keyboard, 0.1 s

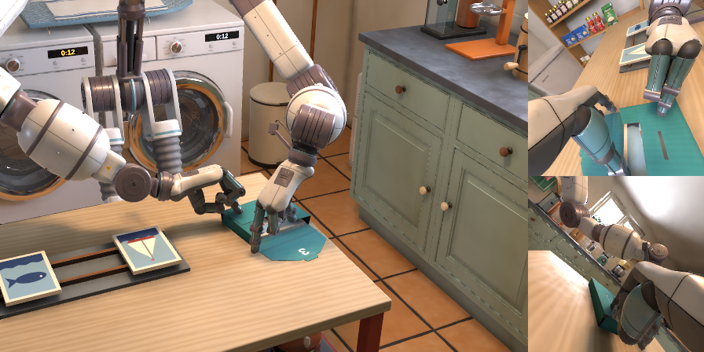R -33 896 1505, 66 75 2, 71 -64 30, 0, tips 30 54 100, 26 62 154, 8 54 93. L 57 911 1444, 2 99 13, 52 -12 85, 78, tips 15 9 153, 31 -124 154, 9 -54 83. Base. Camera 937, 2 47 88, 100 -4 0

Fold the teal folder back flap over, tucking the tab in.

L> a2 r1 s2 k1 j1 z2
